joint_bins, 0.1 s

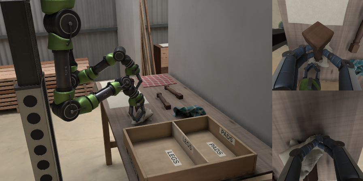R joints -28 -12 113 -20 -67 -148, 419 -83 29, 0 0 -100, -100 4 0, 0, tips 0 -5 145, 12 5 147, -12 6 146. L joints -22 -4 127 -12 -85 -165, 448 97 152, 0 0 -100, 100 -7 0, 21, tips 0 21 145, 12 -19 146, -12 -15 146. Torso joints 704. Base. Camera 100 -1339 685, 23 91 -35, 96 -26 -4

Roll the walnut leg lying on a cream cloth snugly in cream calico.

128 128 127 128 129 128 0 128 128 128 128 128 128 128 128 128 128 128 128 128 128 128 12 128 128 128 128 128 128 128 128 128 128 128 128 128
